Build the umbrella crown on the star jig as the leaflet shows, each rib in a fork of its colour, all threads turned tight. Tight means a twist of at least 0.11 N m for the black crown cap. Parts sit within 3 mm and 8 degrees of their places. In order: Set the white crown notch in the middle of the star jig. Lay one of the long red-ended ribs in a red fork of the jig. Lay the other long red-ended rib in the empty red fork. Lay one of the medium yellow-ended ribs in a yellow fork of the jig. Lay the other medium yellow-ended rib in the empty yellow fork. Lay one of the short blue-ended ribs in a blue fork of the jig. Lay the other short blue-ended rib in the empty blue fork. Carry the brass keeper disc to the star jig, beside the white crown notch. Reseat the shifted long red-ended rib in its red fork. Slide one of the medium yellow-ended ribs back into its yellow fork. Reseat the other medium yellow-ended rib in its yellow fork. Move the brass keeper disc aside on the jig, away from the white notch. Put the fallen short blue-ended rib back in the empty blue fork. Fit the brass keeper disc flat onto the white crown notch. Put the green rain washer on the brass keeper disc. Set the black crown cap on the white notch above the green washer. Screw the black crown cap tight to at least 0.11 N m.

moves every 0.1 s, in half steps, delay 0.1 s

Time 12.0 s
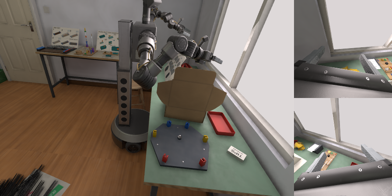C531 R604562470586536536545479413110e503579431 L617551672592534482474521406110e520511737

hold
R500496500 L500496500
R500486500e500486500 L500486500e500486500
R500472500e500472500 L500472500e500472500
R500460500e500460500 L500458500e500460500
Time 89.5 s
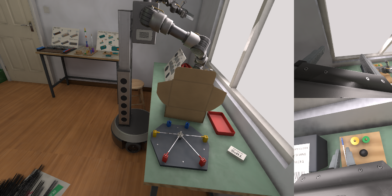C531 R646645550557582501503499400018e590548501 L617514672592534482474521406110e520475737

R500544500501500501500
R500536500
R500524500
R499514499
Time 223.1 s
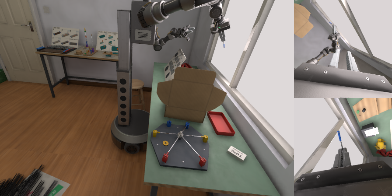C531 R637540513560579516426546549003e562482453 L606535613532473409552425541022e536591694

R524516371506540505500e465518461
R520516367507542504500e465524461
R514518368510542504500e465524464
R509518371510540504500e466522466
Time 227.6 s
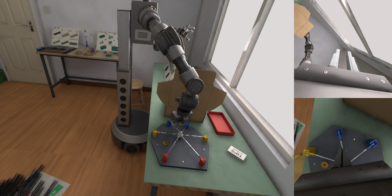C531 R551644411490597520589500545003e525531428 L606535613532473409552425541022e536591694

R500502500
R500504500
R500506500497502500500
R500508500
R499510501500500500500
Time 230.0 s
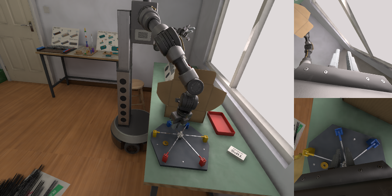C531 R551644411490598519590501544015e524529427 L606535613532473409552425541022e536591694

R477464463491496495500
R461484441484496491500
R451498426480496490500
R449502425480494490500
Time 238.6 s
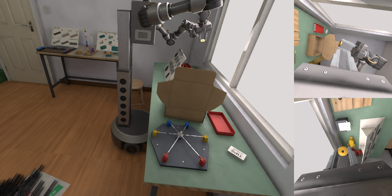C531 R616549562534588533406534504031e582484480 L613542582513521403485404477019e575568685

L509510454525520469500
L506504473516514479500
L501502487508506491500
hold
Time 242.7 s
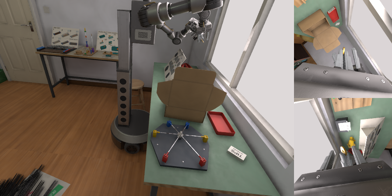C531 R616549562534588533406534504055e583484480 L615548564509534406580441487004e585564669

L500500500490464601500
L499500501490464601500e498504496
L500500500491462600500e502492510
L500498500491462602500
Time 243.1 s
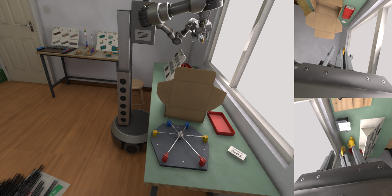C531 R616549562534588533406534504055e583484480 L615548564509534406599510513004e585563669

L499500501491464602500
L500500500491464602500e501500499
L500500500490464601500e502494510
L500500500491464594500
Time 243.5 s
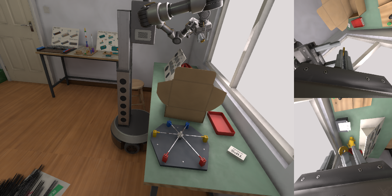C531 R616549562534588533406534504055e583484480 L615548564509534406560574532004e585563669

L499498501495478560500
L499498499497492524500
hold
L499500499500500500500
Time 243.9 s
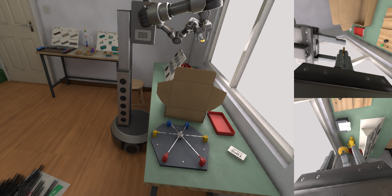C531 R616549562534588533406534504055e582484480 L615548564509534406534587535004e585563669

L500500500
R499500501500500500485
hold
R497500500501500499500
R497500500
hold
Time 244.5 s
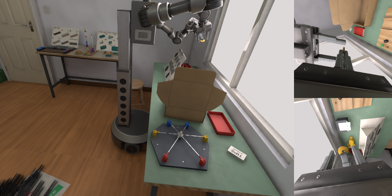C531 R615549562534588534406535505055e582484480 L615548564509534406534587535004e585563669

hold
R500500500500500500460
hold
hold
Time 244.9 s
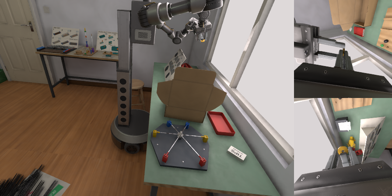C531 R615549562534588534406535505031e582485479 L615548564509534406535587535004e585563669

hold
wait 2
L499500501500500500516
hold
hold
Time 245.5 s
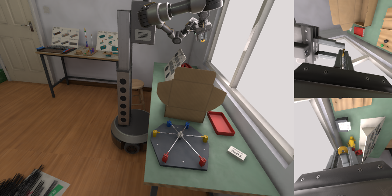C531 R615549562534588534406535505031e582485479 L615548564509534406534587535020e585563669

hold
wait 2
L498494514
L498488533
R499500501 L494480554e494482551
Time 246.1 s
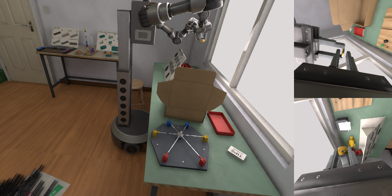C531 R615549562534588534406535505031e582485479 L615547566509534406534587535020e585563671

L493474571e490468577
L492468587e484464587
L491466594
L491466594
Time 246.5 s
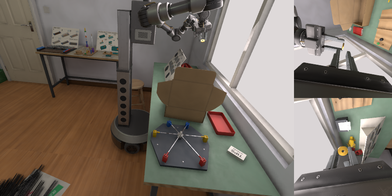C531 R615549562534588534406535505031e583484479 L613542582509534406534587535020e581556688

L490468585
L495476565
L495484541
L498492520
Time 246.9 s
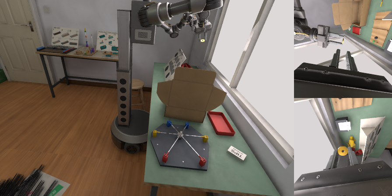C531 R615549562534588534406535505031e583485479 L612536598509534406535587535020e577552699

hold
hold
hold
R516500461494492495500
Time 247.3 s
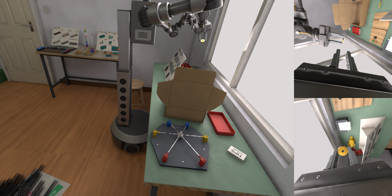C531 R615549562534588534406535505031e582484479 L612535600509534406535587535020e576552700

R531502420488484489500
R538506389487484488500
R539510376488486489500e452514419
R535510371488490489500
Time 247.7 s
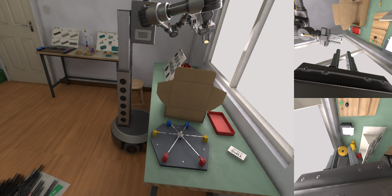C531 R621550546537588531409541493031e575487465 L612535600509534406535587535020e576552700

R533510371488494489500
R527510374490496491500
R527510374490498493500
R523510373490500493500
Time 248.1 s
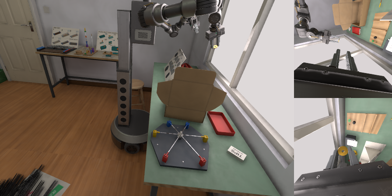C531 R628552519541587526412546485031e563492450 L612535600509534406535587535020e576552700

R520510370488500492500e445512451
R517510367488500492500e444508455
R514510368488500495500
R511510368487500496500
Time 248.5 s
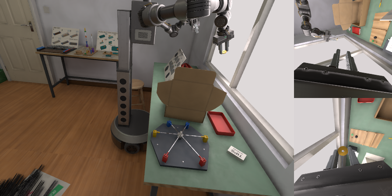C531 R632554491545587519414548481031e552495440 L612535599509534406535587535020e576552700

R508512368487498496500
R504516367487498496500
R497518368486500498500
R489520372484500499500
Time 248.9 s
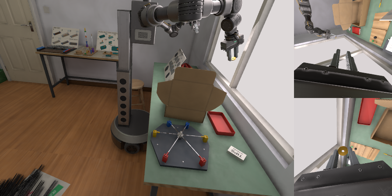C531 R633557463546588513416548476031e543499434 L612535600509534406535587535020e576552700

R483524375486500501500e467504483
R476530379487498502500e468504485
R468534383488498505500e472512486
R456544391488500508500
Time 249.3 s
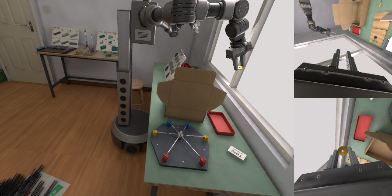C531 R629563438545589505415544471031e537501431 L612535600509534406535587535020e576552700

R446552395491500510500
R437558406492498512500
R429564417492498515500
R420572431494500516500
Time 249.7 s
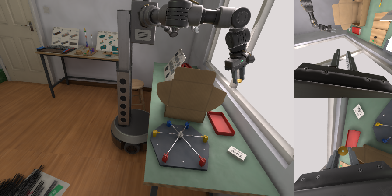C531 R617574416538593500412535467031e531506428 L612535599509534406535587535020e576552700

R416574444495498517500
R413578454498498517500
R407584463498498517500
R405588471500498518500
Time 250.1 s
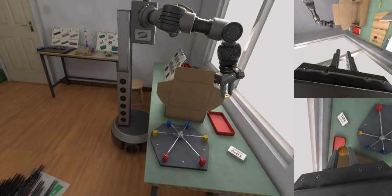C531 R599590405526597498409524465031e524511426 L612535600509534406535587535020e576552700

R404588478501496517500
R406588485501496517500
R406590488501494517500
R408590492501494517500
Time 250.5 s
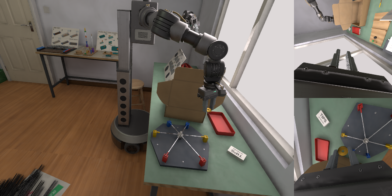C531 R579609401513599498408512463031e518516425 L612535599509534406535587535020e576552700

R408592495502492515500
R416588497501492514500
R429582495501492511500
R455570500
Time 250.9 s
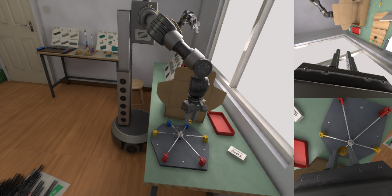C531 R561628399502600500409502458031e517522425 L612535599509534406535587535020e576552700

R477556501500498503500
R493538502
R499524501
R499510499
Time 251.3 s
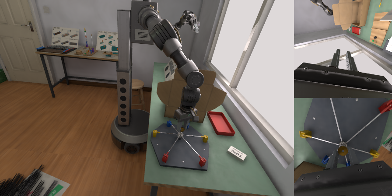C531 R556639399500600500410500456031e520526426 L612535599509534406535587535020e576552700

R500502500
hold
hold
hold
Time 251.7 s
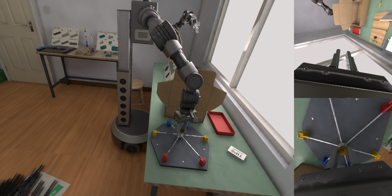C531 R556640399500600500410500456031e520526426 L612535599509534406535587535020e576552700

hold
R500500500499500501500
R501500501499500504500
R501502501
R500506500
R499510499
